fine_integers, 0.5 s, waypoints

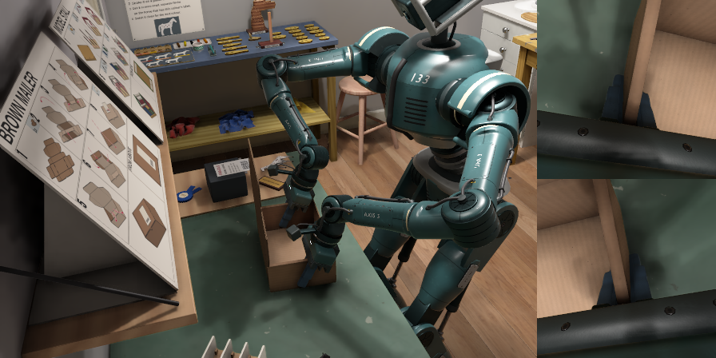R 441 -77 25, 44 -11 -89, -23 -97 0, 9. L 492 158 24, 43 -11 -90, -25 -97 -1, 9. Base. Camera 850 1035 884, -28 -81 -52, -93 37 -9
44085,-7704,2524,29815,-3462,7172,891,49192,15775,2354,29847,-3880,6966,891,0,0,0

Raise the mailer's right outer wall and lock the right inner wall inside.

44085,-7705,2525,29817,-3462,7175,2191,49189,15776,2354,29848,-3879,6968,2191,-3,11,4
